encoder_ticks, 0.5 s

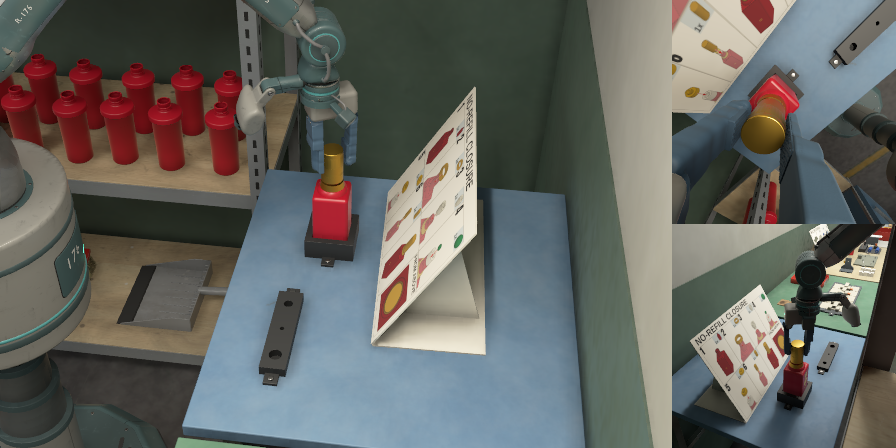R joints -12 39 96 -1 45 -97, 600 119 994, 0 -1 -100, -94 -34 0, 39. Torso joints 262. Base. Camera 634 -1204 1955, -1 77 -64, 100 1 0
1911,2487,3142,2039,2559,940,39,262,0,0,2048

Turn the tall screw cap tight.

1893,2499,3121,2046,2571,1670,31,262,0,0,2048
